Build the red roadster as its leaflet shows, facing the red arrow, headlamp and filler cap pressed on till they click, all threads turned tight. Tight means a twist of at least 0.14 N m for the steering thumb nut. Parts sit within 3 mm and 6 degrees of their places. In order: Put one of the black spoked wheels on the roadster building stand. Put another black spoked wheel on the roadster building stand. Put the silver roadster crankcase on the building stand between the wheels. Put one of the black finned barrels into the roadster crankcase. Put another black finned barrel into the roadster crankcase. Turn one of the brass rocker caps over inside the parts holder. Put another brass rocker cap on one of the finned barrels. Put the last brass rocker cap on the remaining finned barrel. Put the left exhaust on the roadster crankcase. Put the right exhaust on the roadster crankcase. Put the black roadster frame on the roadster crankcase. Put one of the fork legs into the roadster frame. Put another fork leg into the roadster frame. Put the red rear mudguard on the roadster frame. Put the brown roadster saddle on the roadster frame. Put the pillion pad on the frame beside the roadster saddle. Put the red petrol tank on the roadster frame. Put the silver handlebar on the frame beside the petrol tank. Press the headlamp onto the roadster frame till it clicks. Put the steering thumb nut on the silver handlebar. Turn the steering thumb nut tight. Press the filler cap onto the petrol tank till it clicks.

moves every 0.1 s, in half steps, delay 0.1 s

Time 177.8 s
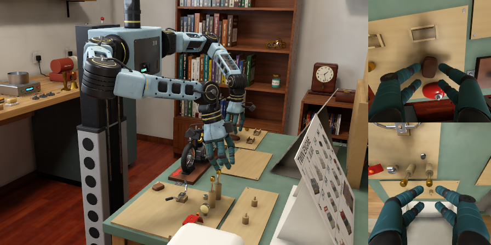C517 R535610506529595487541500591021t519482631i519518631m481518631r481482631e452541488 L563628648500600500447500415032t519524631i519476631m481475631r481525631e535538710

R501528502m500500501
R501520502m500501500
hold
hold
hold
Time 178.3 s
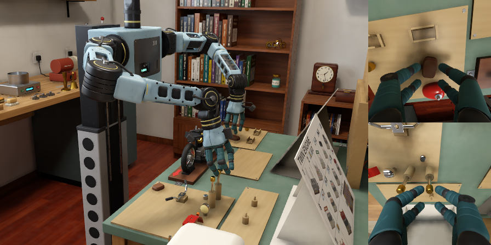C517 R535614506529595487541500591019t519482631i519518631m481518631r481482631e452543488 L563628648500600500447500415032t519524631i519476631m481475631r481525631e535538710

hold
R504502502t500504500i500496500m500496500r500504500
R506502501500502500500
Rt500504500
R506502501500500500500t500504500i500496500m500496500r500504500
Rt500504500m500496500r500504500
R503502501501500502500t500499500i500501500
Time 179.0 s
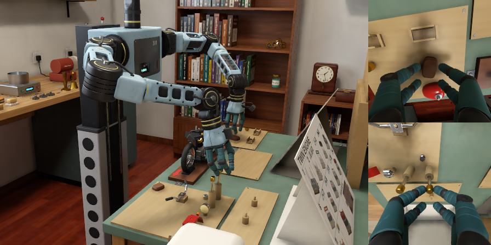C517 R535614506529595487541500591012t519487631i519515631m481514631r481486631e452543489 L563628648500600500447500415032t519524631i519476631m481475631r481525631e535538710

Rm500496500r500504500
Rm500496501r500504501
Rm500496500r500504500
Rm500496500r500504500
R502504503t500503499i500495499m500495498r500505498
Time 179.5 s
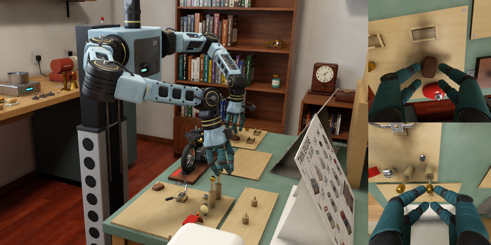C517 R535614506528595488541500591014t519486631i519516631m481509631r481492631e453543489 L563628648500600500447500415032t519524631i519476631m481475631r481525631e535538710

Rt500511495i500483493m500484492r500516492
R502500503498498501500t500504500i500496500m500497500r500503500
R504494502t500505498i500493497m500492496r500508496
R503484501t500512495i500481491m500481489r500519489
R503474501500500500500t500519490i500470482m500471480r500529480e478484493
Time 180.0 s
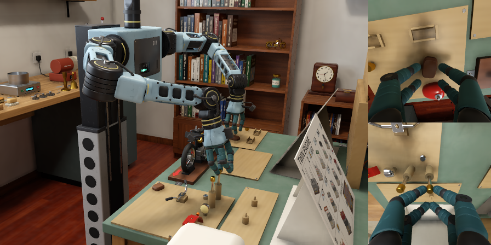C517 R535613506528595487541500591010t519488630i519514631m481506631r481494631e453543489 L563628648500600500447500415032t519524631i519476631m481475631r481525631e535538710

R503464501i500471483e481478494
R502456503i500471483
R504450502
R502448503
R503448505
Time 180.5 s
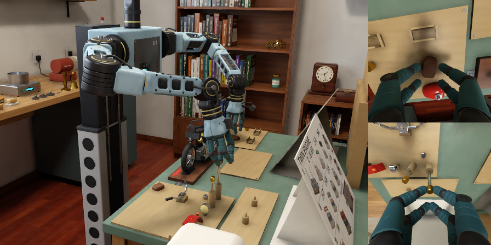C517 R535605506528595487541500591007t519489630i519513630m481505630r481495630e452539488 L563627648500600500447500415032t519524631i519476631m481475631r481525631e535538710

R504450512498500501500
R499454534494502502500
R495456564489504505500
R493454595483506507500
R490452616480506509500
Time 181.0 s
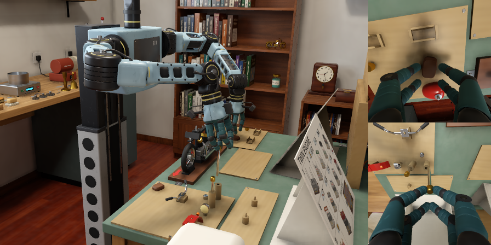C517 R535595512527595484542504591007t519489630i519513630m481505630r481495630e453536488 L563627648500600500447500415032t519524631i519476631m481475631r481525631e535538710

R489448629478508510500
R490446633477508509500e589468538
R489446636477508509500
R489446636477508509500
R488446637478508510500e600440582
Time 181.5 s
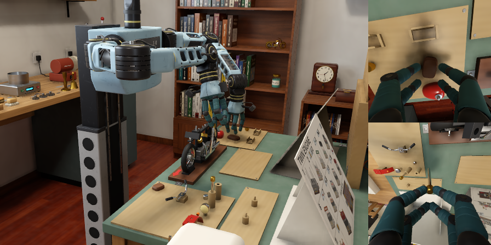C517 R532584536521592468546519587007t519489630i519513630m481505630r481495630e472532496 L563628648500600500447500415032t519524631i519476631m481475631r481525631e535538710

R489446636478508510500e591414597
R488446634476508511500e578388616
R488448630477508509500e560386626
R489456614478508508500e538398619
R491468593483506507500e519420598
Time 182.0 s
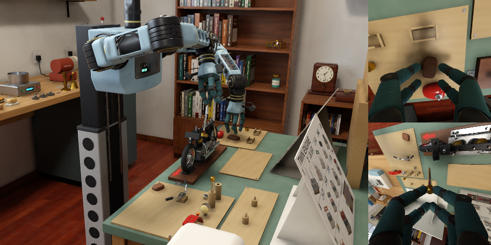C517 R529573562513587453548535580007t519489630i519513630m481505630r481495630e492515518 L563628648500600500447500415032t519524631i519476631m481475631r481525631e535538710

R494490558e504446563
R496508529495502503500e497468527
R498516508e492482503
Re492492488
hold
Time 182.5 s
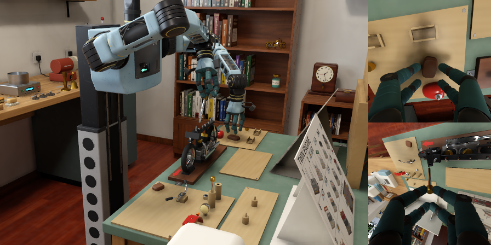C517 R527571571510584447549542576007t519489630i519513630m481505630r481495630e496505534 L563627648500600500447500415032t519524631i519476631m481475631r481525631e535538710

hold
L502504503
hold
R503504501
R502514496502500499500
R500526490503500498500
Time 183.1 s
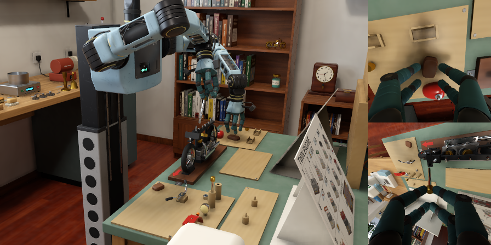C517 R527572571510585448549542577007t519489630i519513630m481505630r481495630e496505534 L563628648500600500447500415032t519524631i519476631m481475631r481525631e535538710

R498536487
R497540485
R499534488
R500528493
R501520494
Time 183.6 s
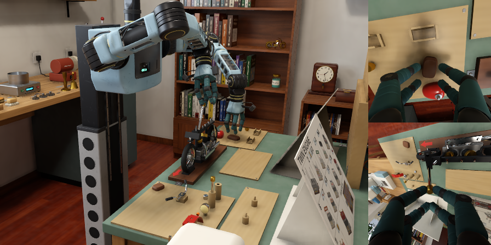C517 R526577568511585449550540577007t519489630i519513630m481505630r481495630e496507531 L563628648500600500447500415032t519524631i519476631m481475631r481525631e535538710

R501516497
R501514497
R502512496
hold
hold
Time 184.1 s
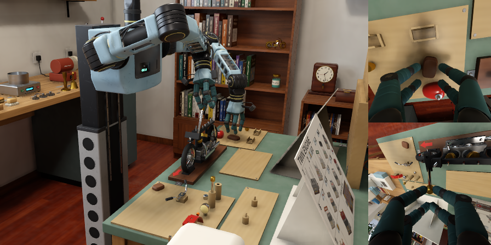C517 R525580567511585449550540577007t519489630i519513630m481505630r481495630e496508531 L563628648500600500447500415032t519524631i519476631m481475631r481525631e535538710

hold
hold
R502514499
R498526494
R494540487499498498500
R493548483
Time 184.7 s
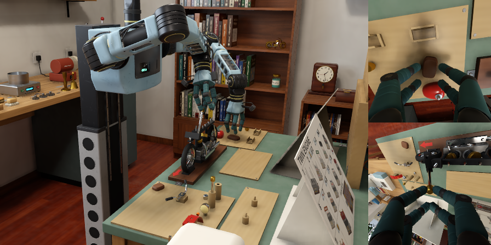C517 R525582566511585449550540577007t519489630i519513630m481505630r481495630e496509530 L563628648500600500447500415032t519524631i519476631m481475631r481525631e535538710

R492554481498498497500
R492556481e493512476
R492554481
R495550482
R497542485
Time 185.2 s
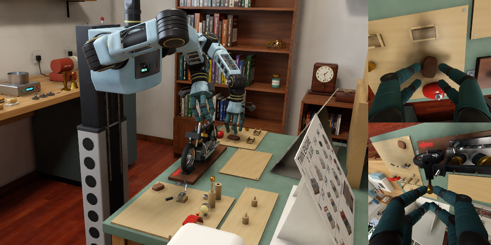C517 R523591563513585448550540577007t519489630i519513630m481505630r481495630e497512528 L563628648500600500447500415032t519524631i519476631m481475631r481525631e535538710

R498536487
R499528491
R500520493t499517492i501470482
R503512498
hold
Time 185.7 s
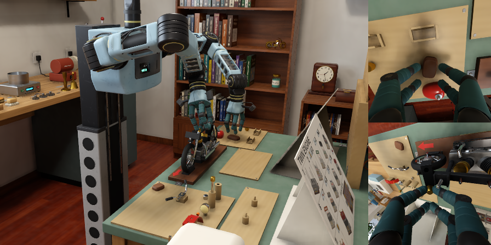C517 R522598560513584448550540577007t519489630i519512630m481505630r481495630e497515527 L563628648500600500447500415032t519524631i519476631m481475631r481525631e535538710

R503506501
hold
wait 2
Rt500509496i500484493m500485492r500515492
Rt499500500i500499500m500499500r500499500
Rt500498500i500502500m500502500r500498500
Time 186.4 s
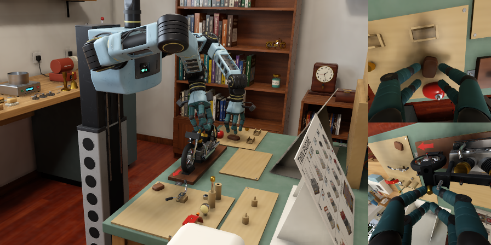C517 R521599560513585448550540577007t518489630i519512630m481505630r481495630e497516527 L563628648500600500447500415032t519524631i519476631m481475631r481525631e535538710

R504500502t500496500i500504500m500504500r500496500
R507486507t500493500i500507500m500511500r500490500
R510472510t500492500i500508500m500511500r500490500
R512468499503496498500t500497501i500505501r500491501
R513474477505494497500i500500501
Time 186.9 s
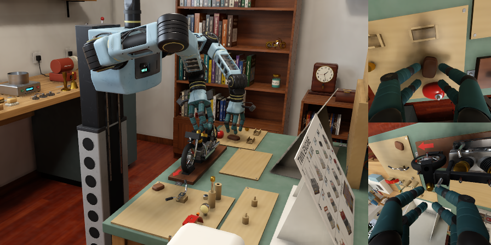C517 R522597560513585448550540577022t518481630i519519631m481514631r481486631e497515527 L563628648500600500447500415032t519524631i519476631m481475631r481525631e535538710

R513484438510488493500i500498500
R515490402514484493500i500498500e406478380
R516496375518478490500r500499500e375486360
R514498362519476489500e349498359
R515504356521474488500m500501501
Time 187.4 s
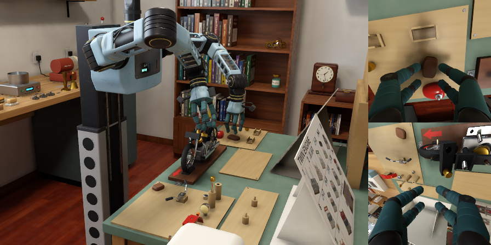C517 R524593548521587456545532584022t518481631i519519631m481518631r481482631e486511513 L563628648500600500447500415032t519524631i519476631m481475631r481525631e535538710

R515510356521474488500e313552374
R515520356522474490500e314584395
R514528354522476490500e319590421
R516536353522476490500e334588446
R515540356519476489500e359576468
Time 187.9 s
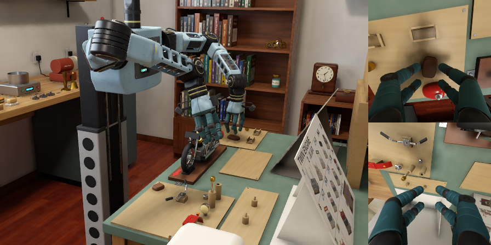C517 R527595520533591475530514594022t518481631i519519631m481519631r481481631e455520490 L563628648500600500447500415032t519524631i519476631m481475631r481525631e535538711

R513540374518478490500e391560483
R509538394513482491500e425542493
R509538428e454526497
R508538458505494497500e476514500
R506530484e487512499
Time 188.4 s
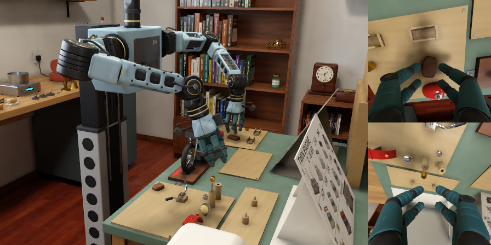C517 R529602497541591492517501599022t518481631i519519631m481519631r481481631e438530486 L563627648500600500447500415032t519524631i519476631m481475631r481525631e535538710

Re486506500
hold
R503504501
hold
hold
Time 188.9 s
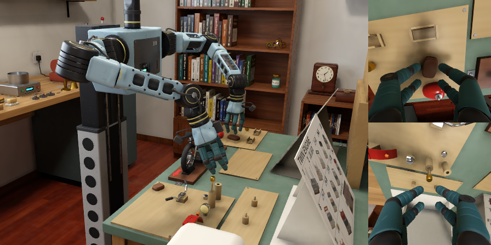C517 R530605495542591493516500599022t518481631i519519631m481519631r481481631e438531486 L563628648500600500447500415032t519524631i519476631m481475631r481525631e535539711

R503516501i500498499m500497499r500502499
R503528501t501501500i500499500m500499500r500501500
R503538501
R501540502
R502536503
